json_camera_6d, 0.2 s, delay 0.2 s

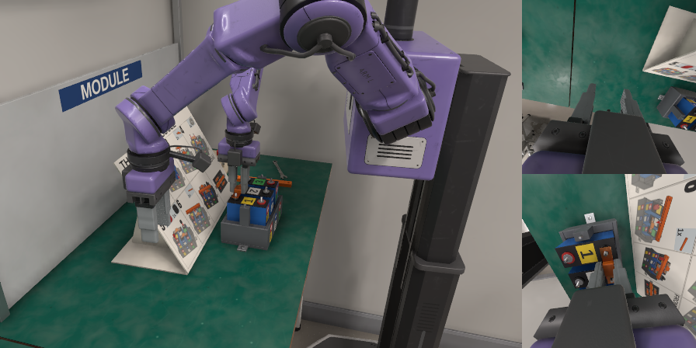R -57 32 1074, -3 90 44, -97 -13 20, 19. L -189 95 758, -3 90 44, 18 -42 89, 46. Base. Camera 1435, 3 -90 -44
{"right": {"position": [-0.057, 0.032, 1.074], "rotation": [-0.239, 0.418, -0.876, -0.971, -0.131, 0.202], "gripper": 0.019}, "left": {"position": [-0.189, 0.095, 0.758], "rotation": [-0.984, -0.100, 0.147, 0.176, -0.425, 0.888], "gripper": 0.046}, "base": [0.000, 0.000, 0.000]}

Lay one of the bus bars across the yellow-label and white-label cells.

{"right": {"position": [-0.056, 0.036, 1.075], "rotation": [-0.238, 0.419, -0.876, -0.971, -0.131, 0.201], "gripper": 0.014}, "left": {"position": [-0.189, 0.095, 0.758], "rotation": [-0.984, -0.100, 0.147, 0.176, -0.425, 0.888], "gripper": 0.046}, "base": [0.000, 0.000, 0.000]}
